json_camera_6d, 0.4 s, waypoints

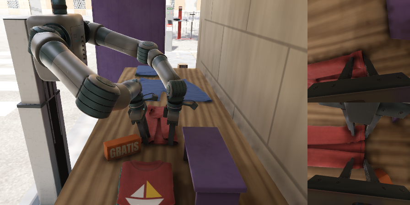R -34 166 1094, 22 88 42, -14 46 -88, 39. L 80 172 1092, -6 89 45, -15 44 -88, 39. Base. Camera 593, 1 -92 -38
{"right": {"position": [-0.034, 0.166, 1.094], "rotation": [0.965, -0.135, -0.225, -0.140, 0.458, -0.878], "gripper": 0.039}, "left": {"position": [0.080, 0.172, 1.092], "rotation": [0.988, 0.116, -0.107, -0.148, 0.443, -0.884], "gripper": 0.039}, "base": [0.000, 0.000, 0.000]}

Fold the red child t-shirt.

{"right": {"position": [-0.033, 0.166, 1.102], "rotation": [0.966, -0.127, -0.223, -0.141, 0.462, -0.875], "gripper": 0.027}, "left": {"position": [0.081, 0.171, 1.098], "rotation": [0.987, 0.115, -0.110, -0.150, 0.433, -0.889], "gripper": 0.026}, "base": [0.000, 0.000, 0.000]}
